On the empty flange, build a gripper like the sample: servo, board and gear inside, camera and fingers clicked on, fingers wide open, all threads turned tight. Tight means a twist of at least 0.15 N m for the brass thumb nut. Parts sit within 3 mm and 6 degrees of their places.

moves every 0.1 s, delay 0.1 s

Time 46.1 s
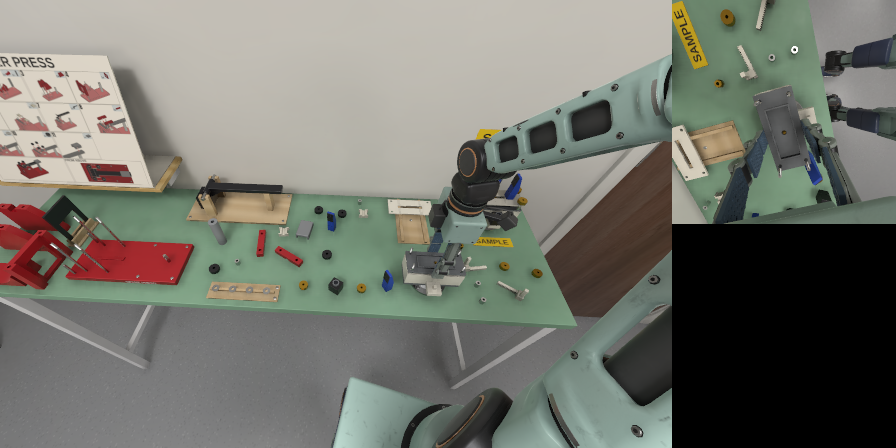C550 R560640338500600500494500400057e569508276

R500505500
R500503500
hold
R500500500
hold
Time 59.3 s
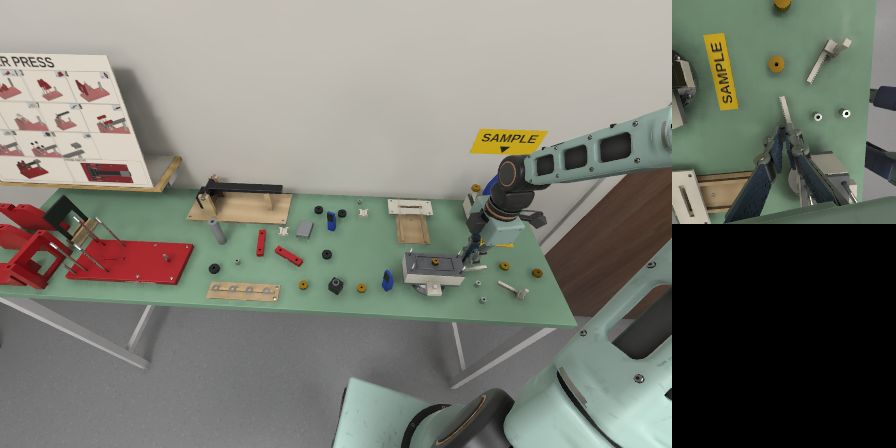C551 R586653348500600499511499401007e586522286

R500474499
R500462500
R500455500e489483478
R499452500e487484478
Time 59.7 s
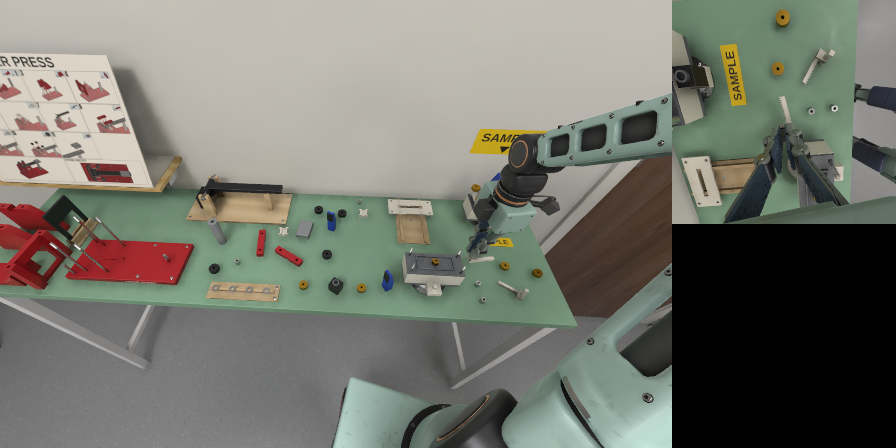C550 R586641348501600500511500401007e583517281

R494457499e484484481
R485467496500502500500e481486485
R474479493500504500500
R462491490499506501500
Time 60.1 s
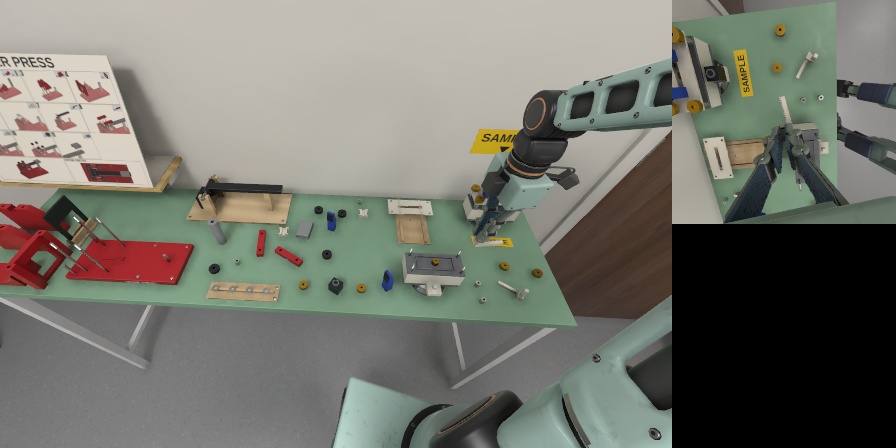C550 R580623346501600500508500400007e574508271

R455497489499507501500
R453500488500507500500
R456503488500506500500
R462508489500505501500
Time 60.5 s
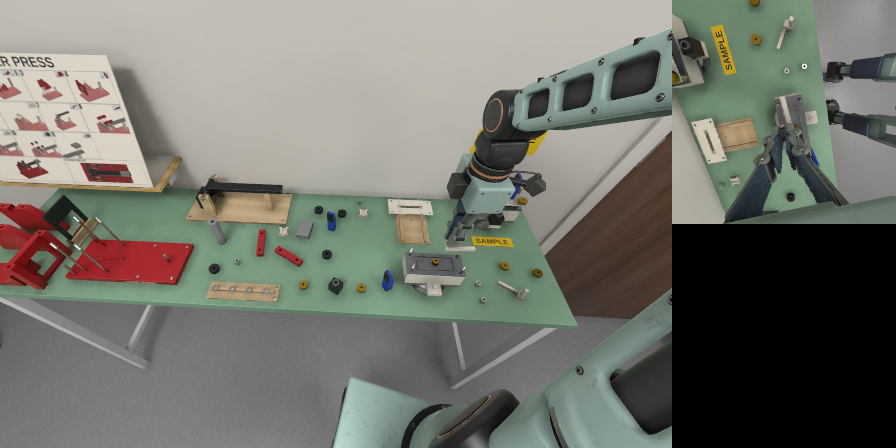C550 R560623341501600500498500400007e563504269

R473513493500504501500
R485517497
R494515499500501501500
hold
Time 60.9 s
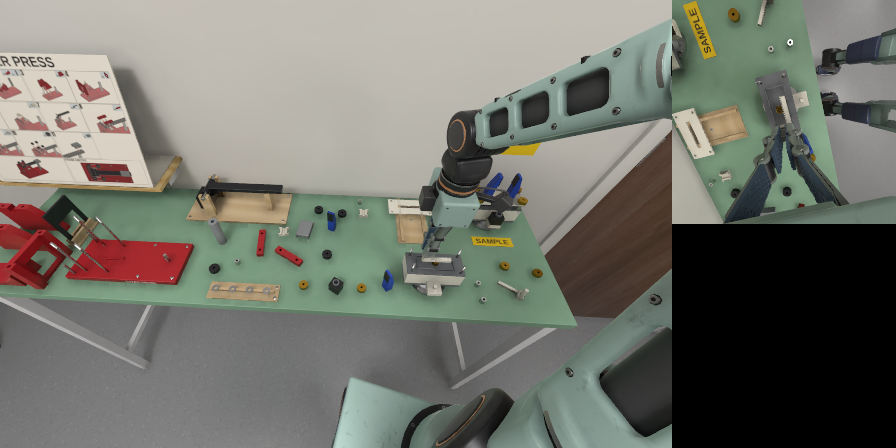C551 R552630339500600500494500400007e562505271

R500501499
hold
hold
R500501500
R500502499
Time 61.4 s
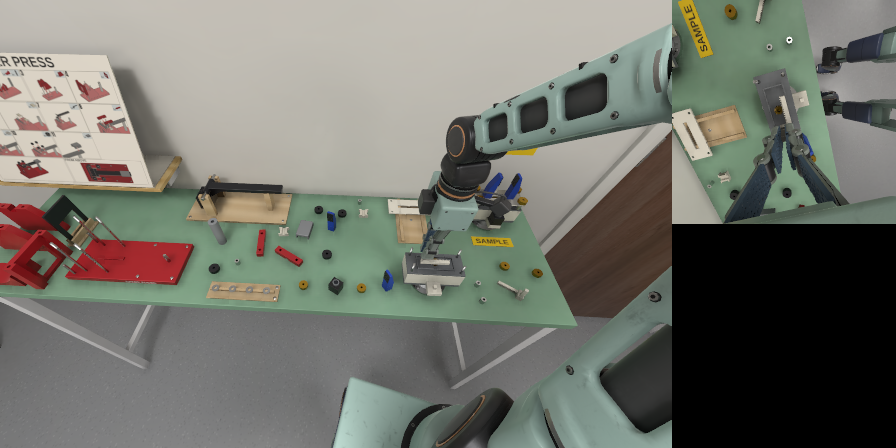C550 R552630339500600500494500400007e562505271

R501503499
R501504500
R500505500
R500505500
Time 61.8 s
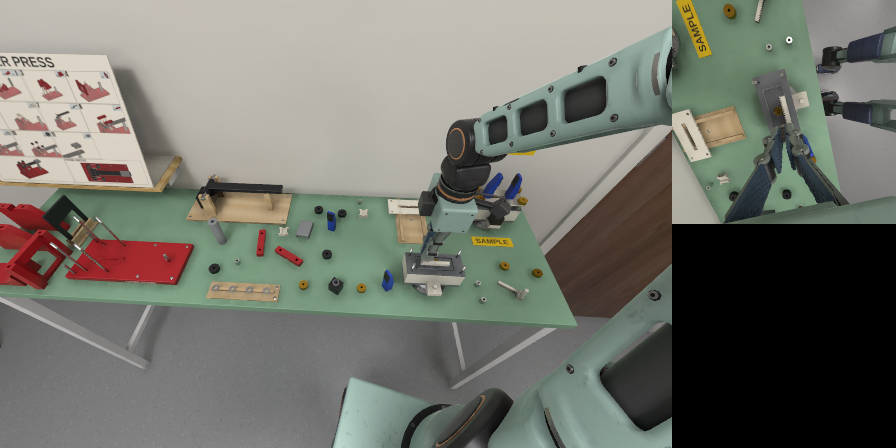C550 R552631339500600500494500400007e563505272

R500504500
R500503501
R500502502
R500502501
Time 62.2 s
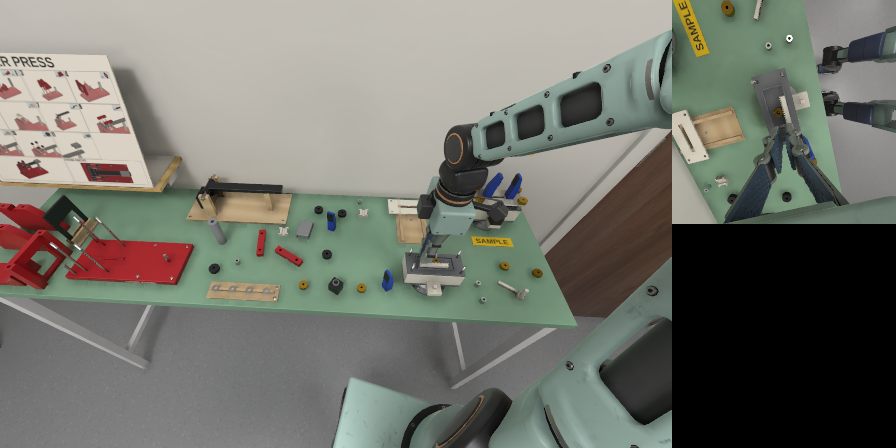C550 R552633339500600500494500400007e564506274

R500502500
R500503500
R500503500
R500503500
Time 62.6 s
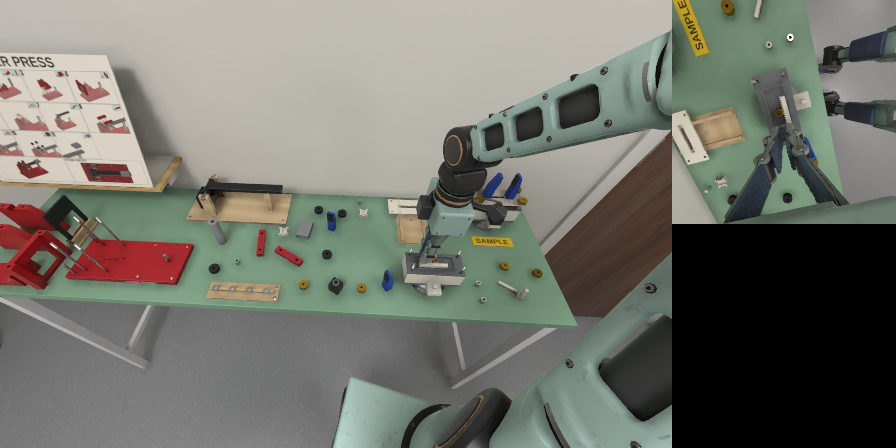C550 R552634339500600500494500400007e564506274

R500503500
R500504500
R500503499
R500500500
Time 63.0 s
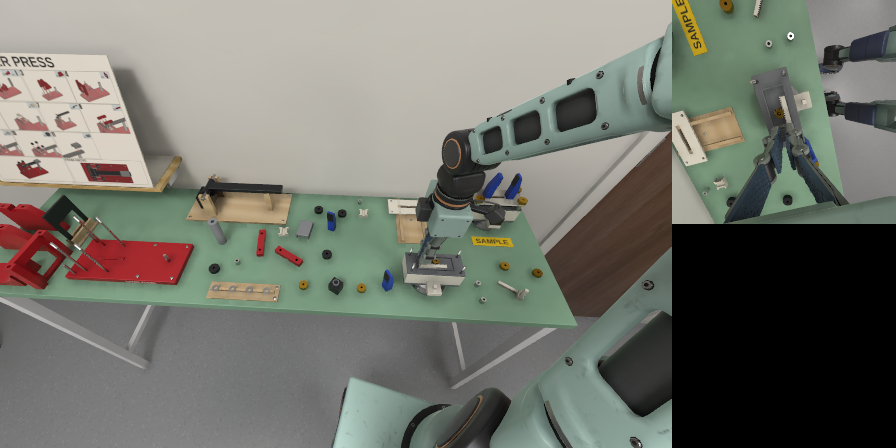C550 R552635339500600500494500400007e565507275

hold
hold
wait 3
R500500499500500500517
hold
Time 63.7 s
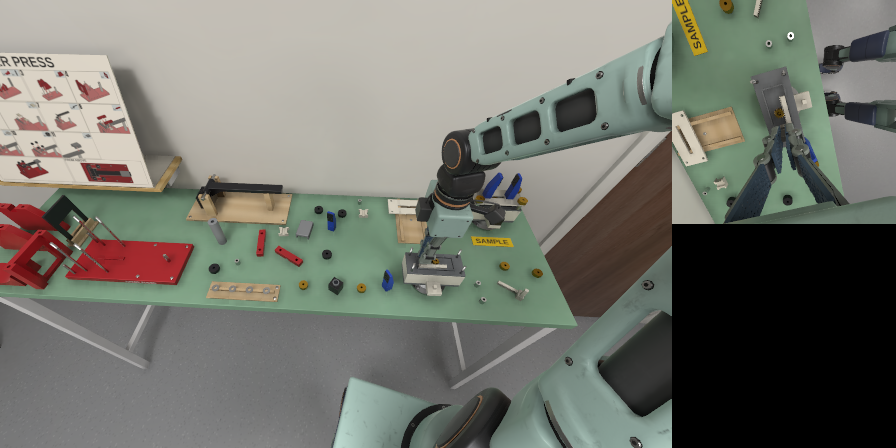C550 R552635339500600500494500400007e565507275

hold
hold
hold
hold
R502490500
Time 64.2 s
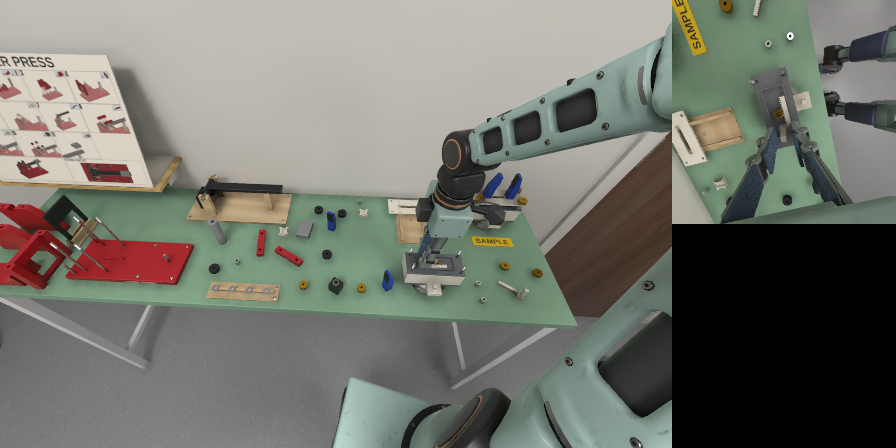C550 R552635339500600500494500400024e565506275

R506481499499502500500
R518479496500505500500
R532484493500508500500
R543492490500512500500
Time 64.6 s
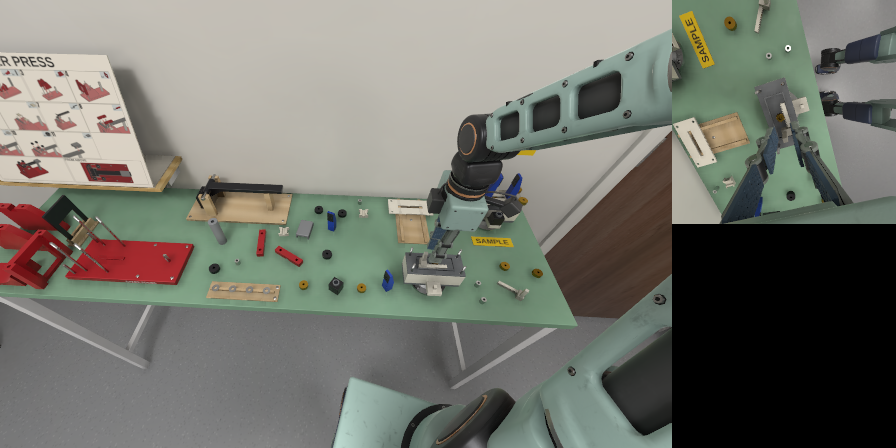C550 R560627337500600500487500401024e562504268

R549498489499514500500
R551500489499514500500
R552500489500514499500
R552500489500514499500
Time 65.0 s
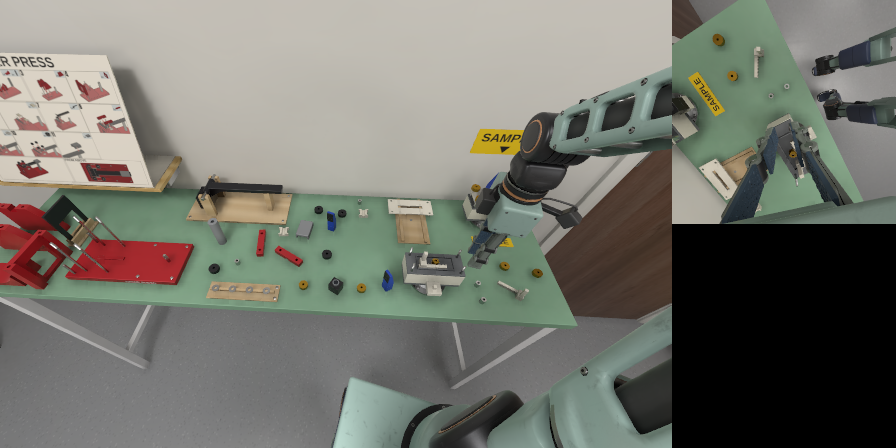C550 R582627332500600500466500406024e565504265

R552501488500514499500
R552503489500514499500
R550507489500514499500
R539518491499511499500
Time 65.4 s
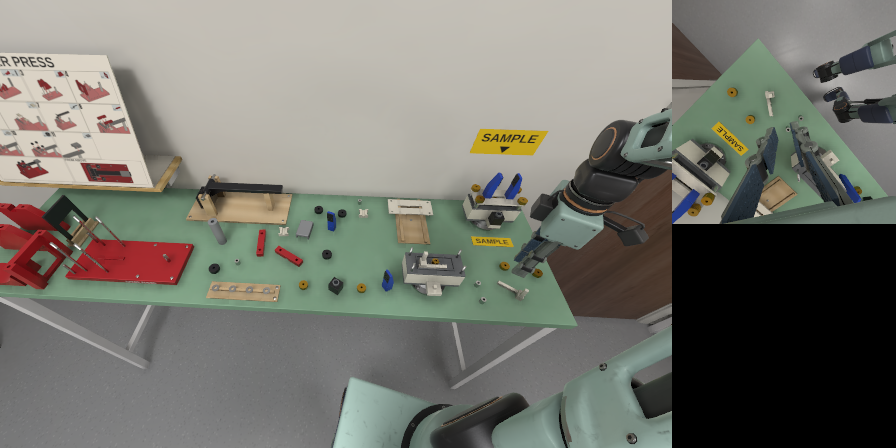C550 R602628328500600500449500414024e571506264

R529529493500508499500
R515530497500505499500
R506524498
R500513500
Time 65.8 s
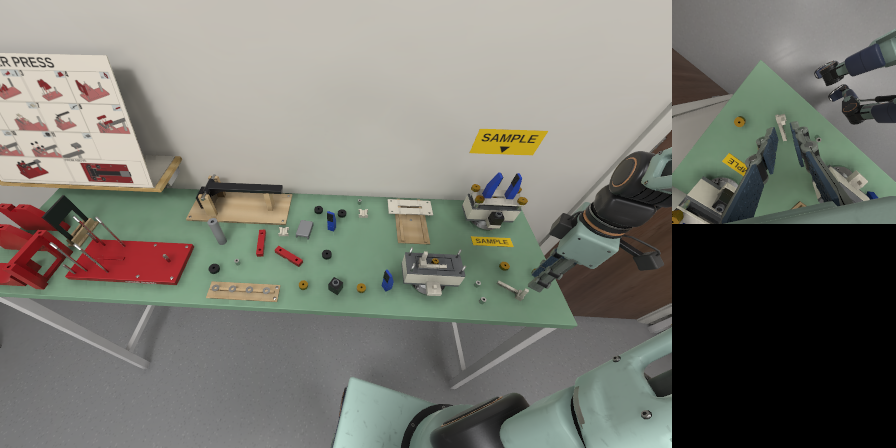C550 R613640326500600499440499420024e583512268

hold
hold
hold
R500508501e508504501
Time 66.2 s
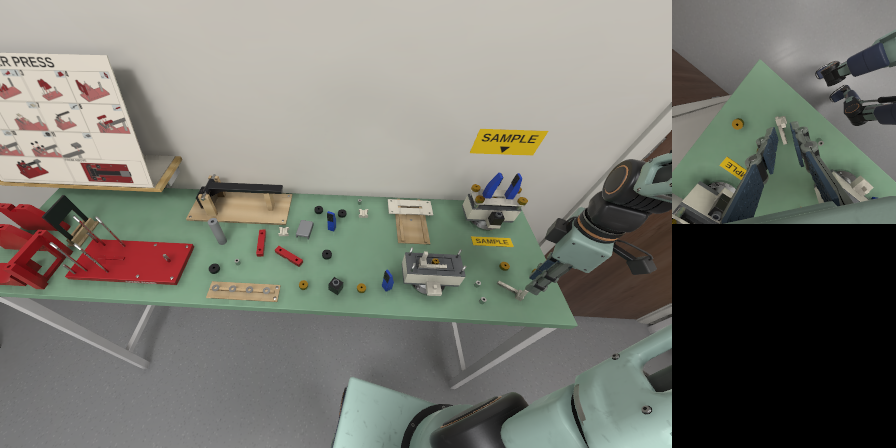C550 R613641326500600499440500420024e583512269

R501517501500499500500e512508504
R501522500
R500522500
R500519500
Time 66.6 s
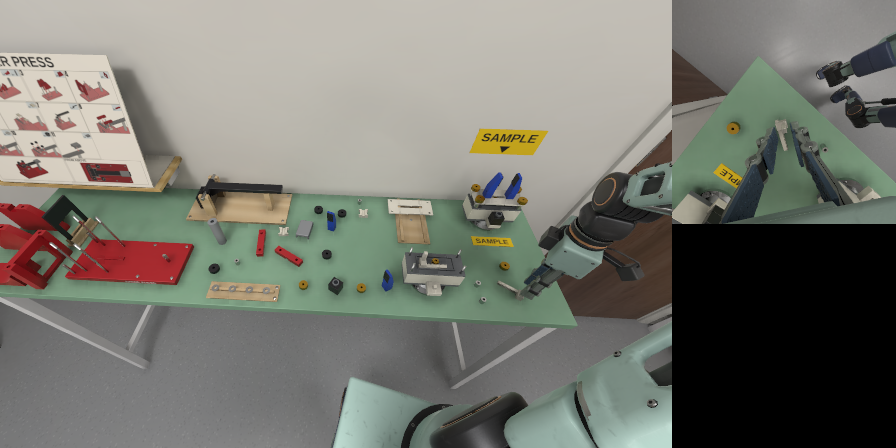C551 R613648326500600499441499419024e587515270

R500517499
R499510500
hold
hold
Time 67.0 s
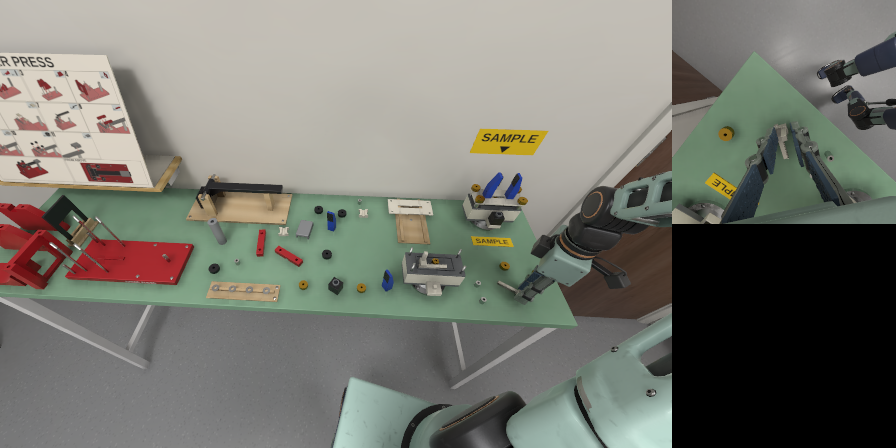C550 R613654326500600499441500419024e590518274

hold
R500500500500500500476
hold
hold
hold
